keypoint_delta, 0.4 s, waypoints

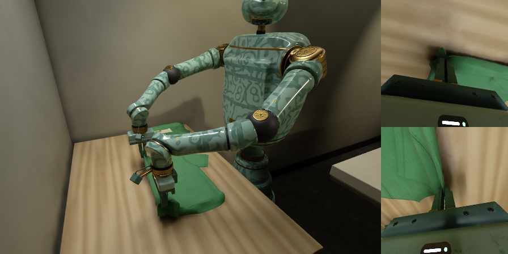R -219 502 823, 2 100 1, -93 3 -37, 5. L -88 503 524, -1 100 0, -37 -1 93, 3. Base. Camera 560, 0 40 92, 100 0 0

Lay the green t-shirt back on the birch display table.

R489521497509499503501500500 L497518498501499496498499505 B500500500
